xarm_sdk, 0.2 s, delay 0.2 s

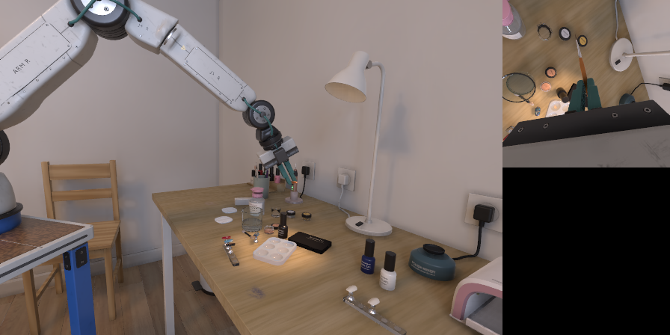R 650 -694 915, 29 -42 -86, 32 -81 50, 6. Camera -126 -770 1079, 95 25 -17, 26 -97 2
arm.set_servo_cartesian([649.7, -694.4, 915.4, 150.0, -5.7, 24.6])
arm.set_gripper_position(50)

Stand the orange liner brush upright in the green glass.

arm.set_servo_cartesian([632.5, -667.5, 933.4, 148.1, 12.9, 42.2])
arm.set_gripper_position(57)
